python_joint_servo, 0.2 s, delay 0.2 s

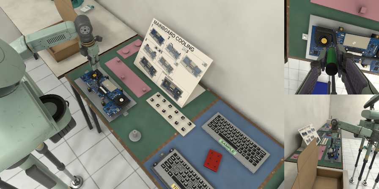R joints -100 103 73 117 71 99 -33, 541 259 146, 0 0 -100, 22 -97 0, 20. Torso joints 616. Base. Camera 223 -519 974, 38 45 -81, 77 -64 0
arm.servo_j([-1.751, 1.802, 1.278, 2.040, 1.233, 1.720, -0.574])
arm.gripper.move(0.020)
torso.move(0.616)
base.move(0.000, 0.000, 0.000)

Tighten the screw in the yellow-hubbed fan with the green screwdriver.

arm.servo_j([-1.746, 1.786, 1.272, 2.044, 1.242, 1.732, 0.403])
arm.gripper.move(0.000)
